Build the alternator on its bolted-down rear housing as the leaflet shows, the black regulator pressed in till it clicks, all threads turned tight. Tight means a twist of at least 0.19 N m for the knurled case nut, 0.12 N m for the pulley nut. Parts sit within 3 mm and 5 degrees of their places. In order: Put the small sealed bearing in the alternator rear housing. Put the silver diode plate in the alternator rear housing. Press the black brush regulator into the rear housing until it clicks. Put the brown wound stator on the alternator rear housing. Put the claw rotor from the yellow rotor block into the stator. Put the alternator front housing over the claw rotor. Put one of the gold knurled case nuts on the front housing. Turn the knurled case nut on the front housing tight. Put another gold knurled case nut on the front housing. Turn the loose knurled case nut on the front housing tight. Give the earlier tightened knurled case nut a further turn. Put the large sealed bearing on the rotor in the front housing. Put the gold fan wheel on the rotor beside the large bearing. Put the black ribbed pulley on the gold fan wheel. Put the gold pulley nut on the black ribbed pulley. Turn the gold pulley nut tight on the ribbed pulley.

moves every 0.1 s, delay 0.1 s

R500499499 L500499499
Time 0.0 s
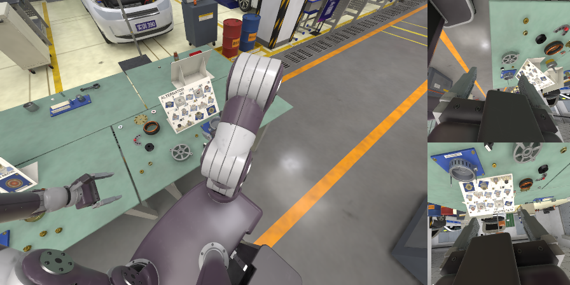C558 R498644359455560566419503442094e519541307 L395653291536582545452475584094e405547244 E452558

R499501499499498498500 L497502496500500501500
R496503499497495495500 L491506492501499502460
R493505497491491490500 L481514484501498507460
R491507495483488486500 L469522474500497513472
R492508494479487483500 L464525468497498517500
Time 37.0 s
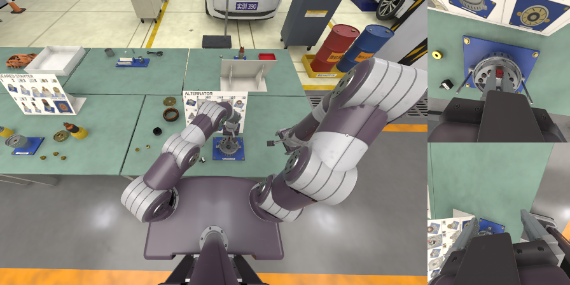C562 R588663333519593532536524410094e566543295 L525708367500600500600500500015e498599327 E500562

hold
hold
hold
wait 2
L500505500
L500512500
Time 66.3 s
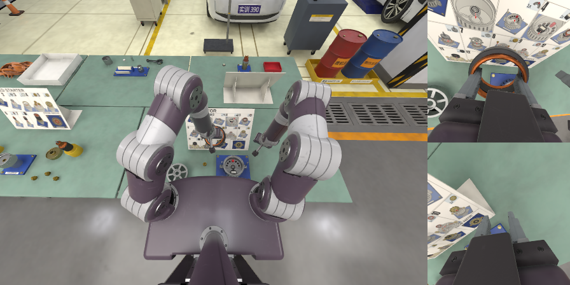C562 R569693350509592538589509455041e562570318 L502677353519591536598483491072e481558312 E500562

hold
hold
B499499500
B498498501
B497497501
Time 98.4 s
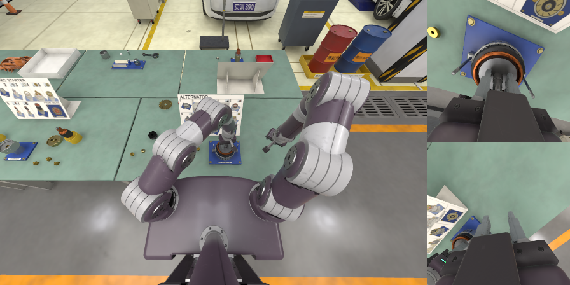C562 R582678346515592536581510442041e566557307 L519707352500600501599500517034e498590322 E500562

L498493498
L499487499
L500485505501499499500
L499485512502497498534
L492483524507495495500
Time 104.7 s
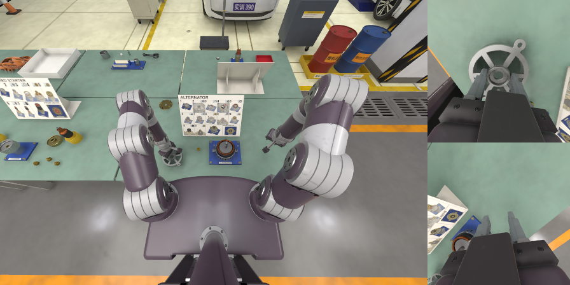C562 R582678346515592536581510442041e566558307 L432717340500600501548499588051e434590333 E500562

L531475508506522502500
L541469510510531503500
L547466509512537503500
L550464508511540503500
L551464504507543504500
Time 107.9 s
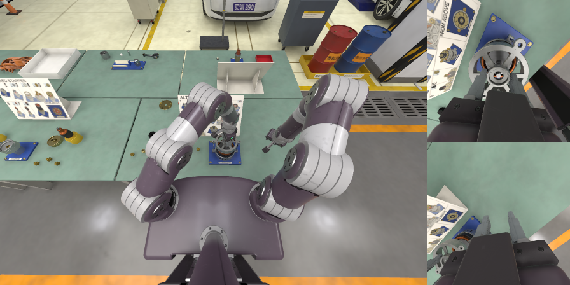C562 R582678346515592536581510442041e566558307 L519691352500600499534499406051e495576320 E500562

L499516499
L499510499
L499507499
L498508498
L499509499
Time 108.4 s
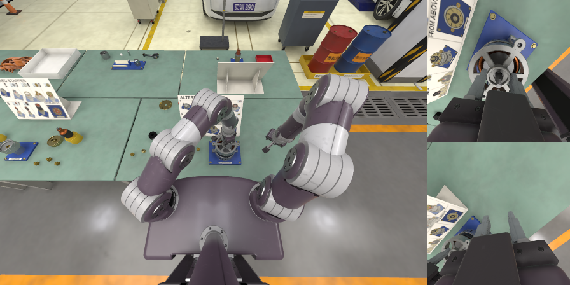C562 R582678346515592536581510442041e566558307 L519698352500600500534500406051e497582321 E500562

L499509500
L499509499
L499507499
L499504499
hold
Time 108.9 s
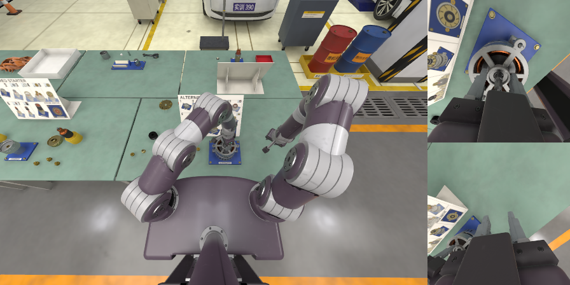C562 R582678346515592536581510442041e566558307 L519703352500600500534500406051e498586323 E500562

hold
L499501499500500500513
L499500499
hold
hold
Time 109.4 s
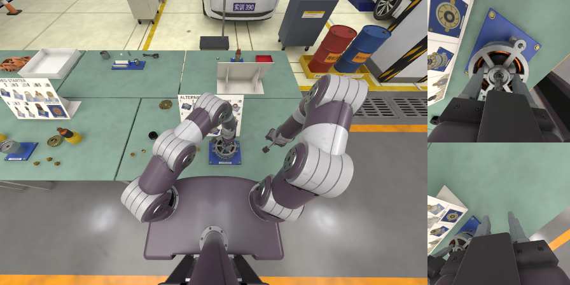C562 R582678346515592536581510442041e566558307 L519703352500600500534500406064e497586322 E500562

hold
hold
hold
hold
L499492499
L498485499
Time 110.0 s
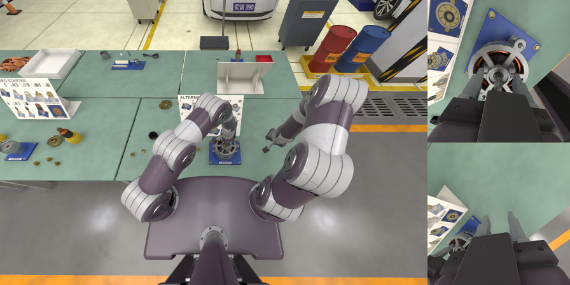C562 R582678346515592536581510442041e566558307 L519703352500600499534500406064e497585322 E500562

L492484496501498499500
L484485492504495498476
L470487489510489493500
L457489486515484488500
L449491485518480486500
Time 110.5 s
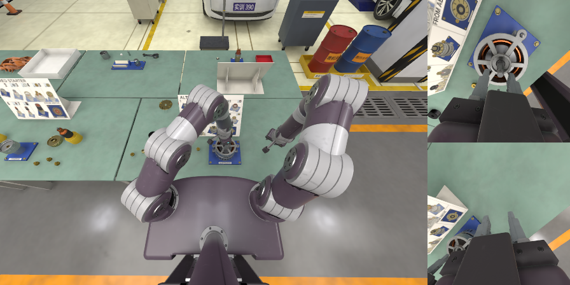C562 R582678346515592536581510442041e565558307 L509695349507599511546507411040e489572319 E500562

L446493486517477487500
L442496487511474491500
L440500487503471494500
L439504489499468495500
L438506492497465495500
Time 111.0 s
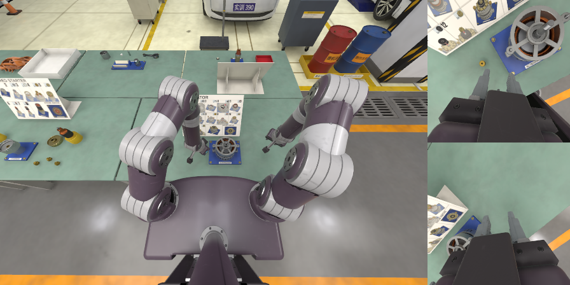C562 R582678346515592536581510442041e566558307 L479693341513593535583510445040e470570323 E500562

L438509496498462495500
L438510500499461495500
L438511504500461495500
L438512508500461495500
L438513510501462495500
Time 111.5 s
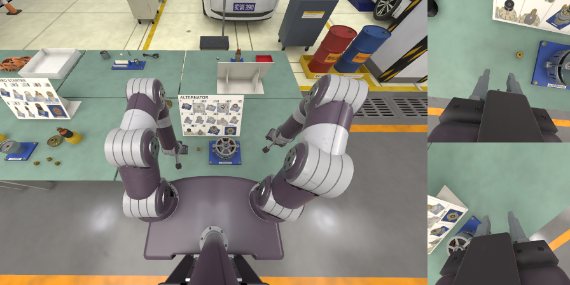C562 R582678346515592536581510442041e566558307 L450697340499593537600499505040e450575327 E500562

L439512512503463495500
L439511512504464495500
L439510511504466495500
L438509509504468496500
L438509508504470497500
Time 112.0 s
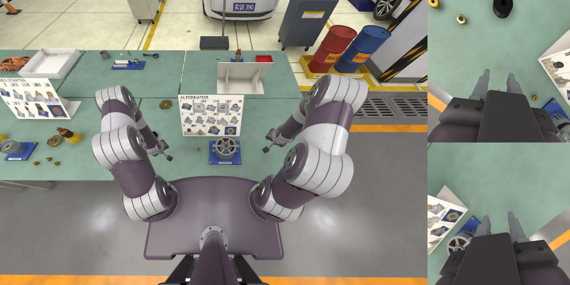C562 R582678346515592536581510442041e566558307 L413705346484592536570484570040e421582324 E500562

L438509506504471496500
L438508505502472495500
L439509501494474490500
L441510498486476485500
L444510496482478483500
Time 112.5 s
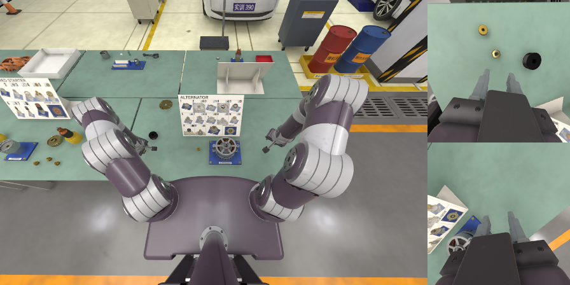C562 R582678346515592536581510442041e566558307 L381710348481595523523481596040e404590318 E500562

L450509495483481482500
L463509495489487489500
L477511497495492496500
L489512499
L498512500500499500500
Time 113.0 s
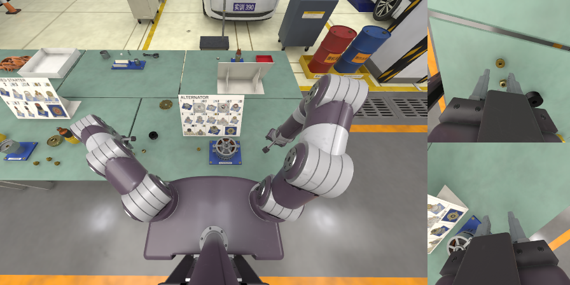C562 R582678346515592536581510442041e567558307 L361717346500600500495500600040e395607315 E500562

L501507500
hold
hold
hold
hold
hold
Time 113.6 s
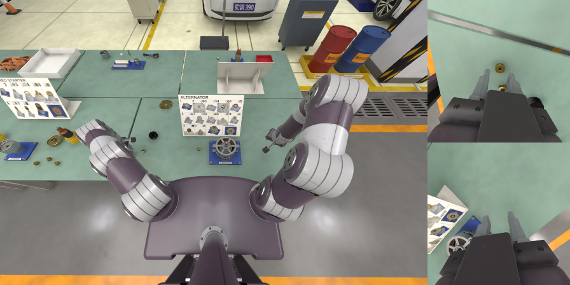C562 R582678346515592536581510442041e566558307 L360719346500600500494500600040e395610315 E500562

hold
L502499499
hold
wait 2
L500503500500494501500
L499507501500489501500
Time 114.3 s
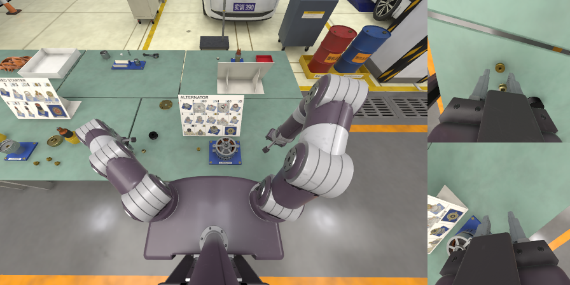C562 R582678346515592536581510442041e566558307 L361720346500600500493500600040e395610315 E500562

L498512501500489500500
L499516500500491500500
L500514500500494500500
L500510499
L500505499501500501500
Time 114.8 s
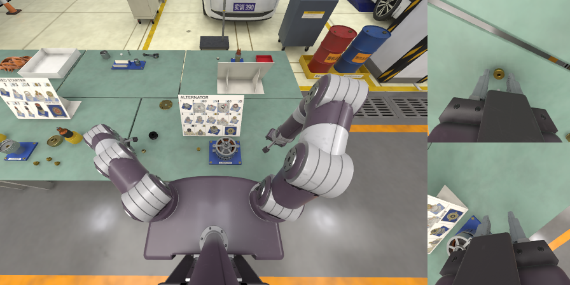C562 R582678346515592536581510442041e567558307 L360727347501600499477501597040e395619315 E500562

hold
hold
L501499499500500500460
hold
hold
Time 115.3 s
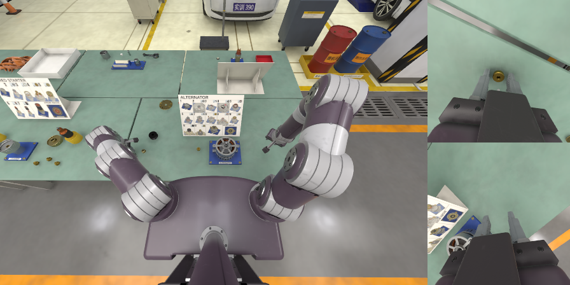C562 R582678346515592536581510442041e566558307 L360728347500600500477500597024e395619315 E500562

hold
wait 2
L501492499
L503487499
L512485502502499502500
L524486505505499504500
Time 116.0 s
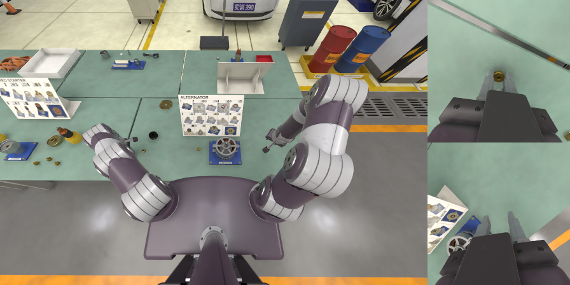C562 R582678346515592536581509442041e567558307 L362724347498600501476498597023e396613316 E500562

L537483509512497509500
L547479510519495514500
L554476508522493513500
L557476506521491508500
L561478505515491499500
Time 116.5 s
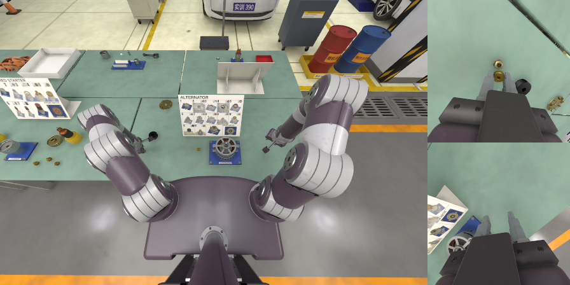C562 R582678346515592536581510442041e566558307 L386714352476592531470463588023e410593321 E500562

L561481500509491493500
L561483498505490489500
L561484497503490488500
L562485496503490488500
L562485496503490488500
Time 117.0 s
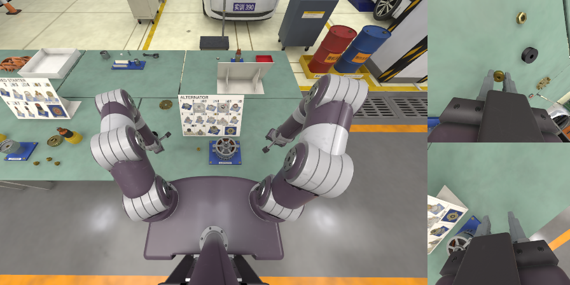C562 R582678346515592536581509442041e566558307 L420704351485592537448461576023e431582325 E500562

L563487498502492487500
L563488501502493487500
L563490504501494487500
L564491506500494488500
L563492508499495489500
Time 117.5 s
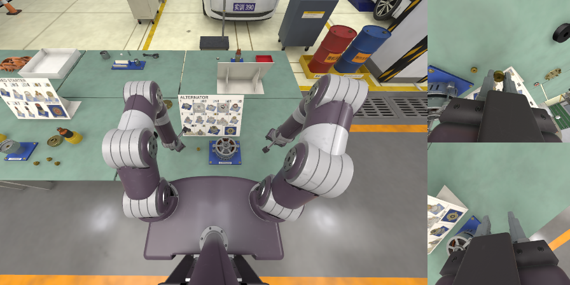C562 R582678346515592536581510442041e566558307 L454698352499592539430472566023e455575326 E500562

L563492508497496489500
L562492506488496493500
L558492502480497498500
L542493500483499500500
L526496498490500500500
